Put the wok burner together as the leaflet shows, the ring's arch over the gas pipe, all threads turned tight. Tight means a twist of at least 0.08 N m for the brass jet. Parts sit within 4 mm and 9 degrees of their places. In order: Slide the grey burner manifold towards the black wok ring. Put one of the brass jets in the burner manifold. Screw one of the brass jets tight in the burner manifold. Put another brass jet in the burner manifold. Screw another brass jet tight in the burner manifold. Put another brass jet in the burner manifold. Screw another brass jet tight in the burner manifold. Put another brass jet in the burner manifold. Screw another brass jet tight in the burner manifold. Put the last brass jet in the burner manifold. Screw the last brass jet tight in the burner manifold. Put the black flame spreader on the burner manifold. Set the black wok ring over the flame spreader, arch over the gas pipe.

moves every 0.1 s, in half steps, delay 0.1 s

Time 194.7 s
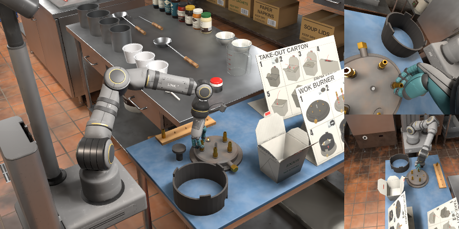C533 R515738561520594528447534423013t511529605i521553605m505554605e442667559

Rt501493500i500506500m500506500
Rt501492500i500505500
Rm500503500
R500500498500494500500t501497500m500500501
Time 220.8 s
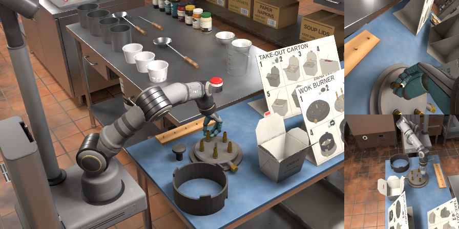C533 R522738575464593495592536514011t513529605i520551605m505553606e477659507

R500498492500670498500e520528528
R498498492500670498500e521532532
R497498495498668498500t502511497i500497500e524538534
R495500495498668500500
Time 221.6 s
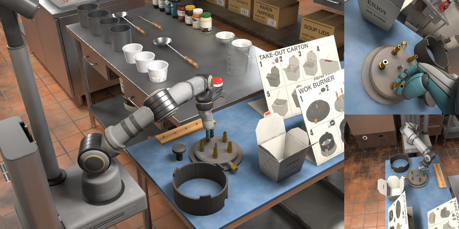C533 R522738575498594535507535406011t512528605i520550605m505553606e482667517

R498500500500568500500t501502500i500499500m500498500e479484535
R500498500502540500500t500499500i500501500m500501500
Rt500499500i500502500m500502500
Rt500498500i500503500m500503500
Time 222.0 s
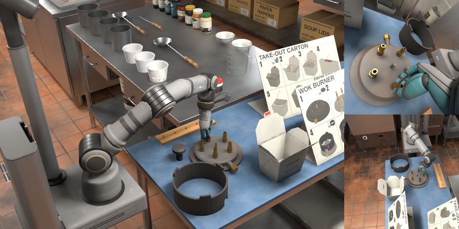C533 R522738575514594531464534413012t512527605i520550605m505553606e480666522

Rt500498500i500503500m500503500
Rt500494500i500506500m500506500
R502498500500500500500m500503500
hold
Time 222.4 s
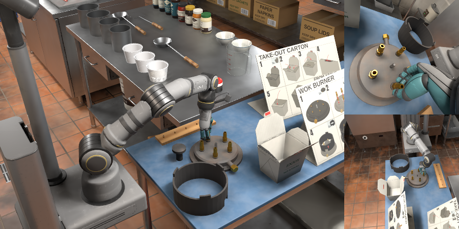C533 R522738575514594531462535414018t512525605i520554605m505557606e479665522

Rt501499499
R500500500500494500500
R500500500500470500500e504502491
R500500500500440502500m500499499e515510476
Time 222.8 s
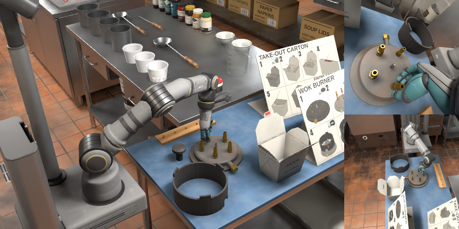C533 R522738575514594532463534414024t513521604i520557605m505558606e479665523

R504500499500400502500e518512461
R506500499500368500500
R508498500502346500500
R506498501502336500500
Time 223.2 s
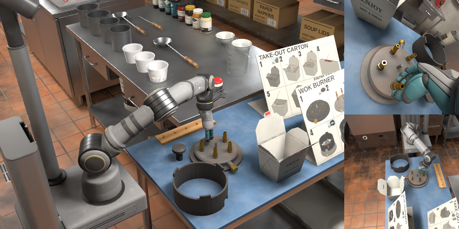C533 R522738575496594534510534407023t513521604i520557605m505557605e481667518

R505498503500334500500
R505498503500334500500
R503498505500334500500
R503498505500332500500
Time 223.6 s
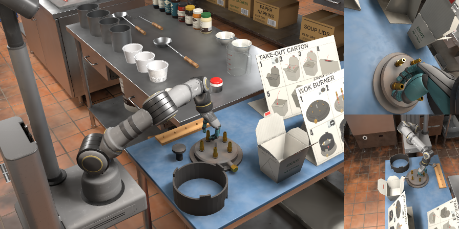C533 R522738576471594519577535447023t513521604i520557605m505557605e481665511

R501498506502332502500
R499498506500332502500
R499498504500332502500
R499498504500332500500
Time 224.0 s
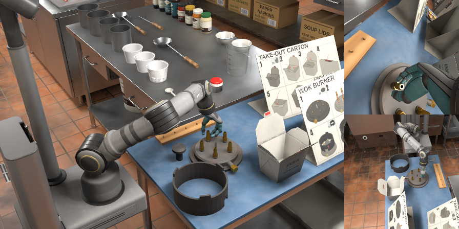C533 R522738576465593489589536526024t513521604i520557605m505557605e483667502

R499498504502334500500
R497500503500334500500
R494500501500332500500e522550508
R494500501500332500500e515534523
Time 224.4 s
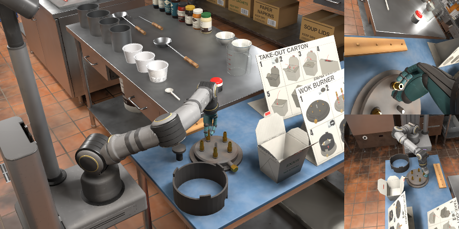C533 R522738576486593467537536585024t513521604i520557605m505557605e487676497

R494500499500332500500e512522536
R494500499500332500500e510518545
R493498497500332500500e506510550
R493498495500332500500
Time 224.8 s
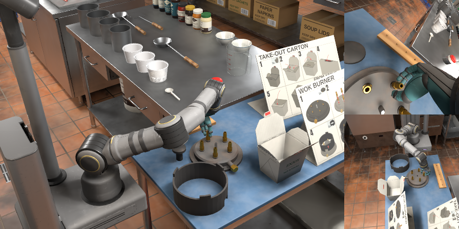C533 R522738575517593467458537583024t513521604i520557605m505557605e489681501

R497498495500332500500e501504551
R497500495500336500500
R499500494500356500500
R499498496500384500500t500502500i500497500m500498500e496494529
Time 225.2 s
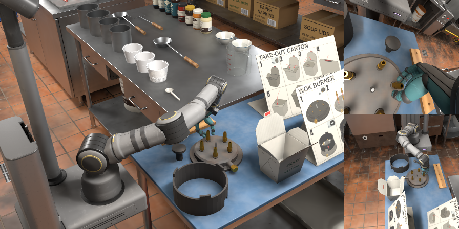C533 R522738575536593492410537521024t513521604i520557605m505557605e490682509

R501498496500422500500t500503500i500496500m500496500
R500498498500456498500i500496500
R500498498500480498500t500503500i500495500m500496500
Rt500503500i500495500m500496500
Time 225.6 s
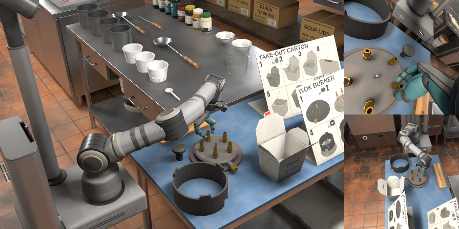C533 R522738576536593507409537483018t513524604i520554605m505554605e489682512

Ri500495500m500496500
R502500500t500503501i499500500m500501500
hold
Rt500501499i499497499m500498499
Rt500505498i499494499m500495499
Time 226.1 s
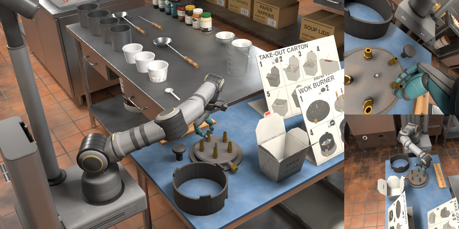C533 R522738576537593509410538480014t513527605i520552606m505553605e489681512

hold
R502500500498516500500t500503499i500496499m500496499
R502500502498542500500t500504499i500496499
R503500503498582500500t500505498i499495498m500496498
R505500505500618500500t500506498m500495498
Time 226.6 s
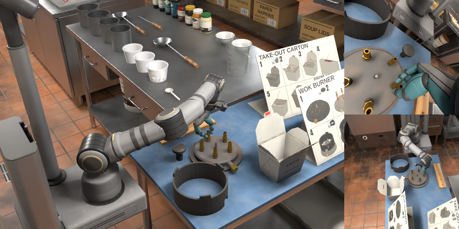C533 R522738575537593506408537485012t513527604i520550606m505553605e489681512

R505500505500646502500t501507498m499494498
R507500505502662502500t501508498i499495499
R509500504502668502500
R509500504502668500500e478448464
